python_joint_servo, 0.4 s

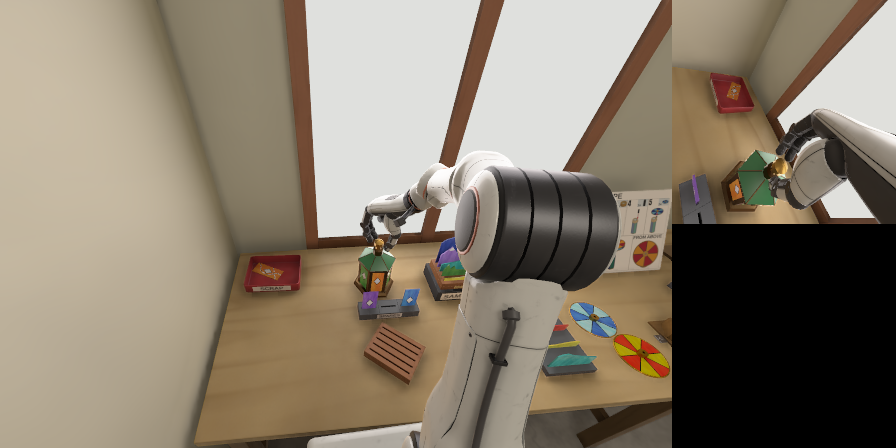R joints 18 17 105 32 48 -95, 646 -64 212, 1 -1 -100, 83 56 0, 39, tips 21 36 176, 33 97 177, 9 97 177, -14 57 94, -30 56 85. Torso joints 522. Base. Camera 26 146 819, 76 -9 -64, -12 -99 0
arm.servo_j([0.307, 0.299, 1.835, 0.557, 0.846, -1.656])
arm.gripper.move(0.039)
arm.move_thumb(0.021, 0.036, 0.176)
arm.move_index(0.033, 0.097, 0.177)
arm.move_middle(0.009, 0.097, 0.177)
arm.move_ring(-0.014, 0.057, 0.094)
arm.move_little(-0.030, 0.056, 0.085)
torso.move(0.522)
base.move(0.000, 0.000, 0.000)

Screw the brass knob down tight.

arm.servo_j([0.335, 0.558, 1.453, 0.240, 1.517, -2.364])
arm.gripper.move(0.040)
arm.move_little(-0.030, 0.056, 0.084)
